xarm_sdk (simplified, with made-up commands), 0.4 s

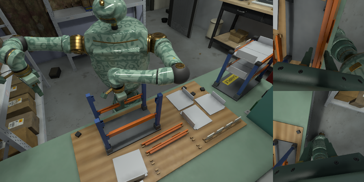R 394 -380 294, 0 0 -100, -55 -83 0, 36. L 367 31 164, 0 0 -100, -88 -47 0, 35. Base. Camera 895 170 813, -70 -6 -71, -4 100 -5
right.set_servo_cartesian([393.5, -380.5, 293.9, -180.0, 0.0, -33.6])
right.set_gripper_position(281)
left.set_servo_cartesian([367.0, 31.1, 164.4, -179.8, 0.2, -61.8])
left.set_gripper_position(272)
base.move(0.0, 0.0, 0.0)

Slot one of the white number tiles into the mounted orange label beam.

right.set_servo_cartesian([393.5, -380.3, 293.9, -180.0, 0.0, -33.6])
left.set_servo_cartesian([367.5, 30.9, 184.6, -179.8, 0.1, -61.8])
